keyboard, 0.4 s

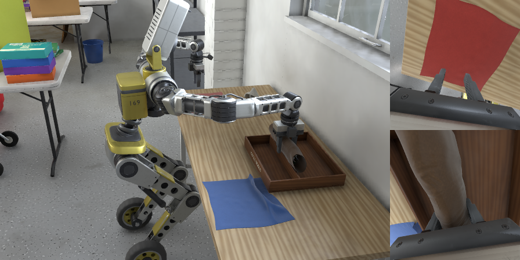R 361 789 1333, 0 100 0, 99 0 16, 47. L 7 754 1986, 0 100 0, 30 0 -96, 44. Base. Camera 866, 0 47 89, 100 0 0

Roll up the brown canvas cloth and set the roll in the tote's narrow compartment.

R> r17 x9
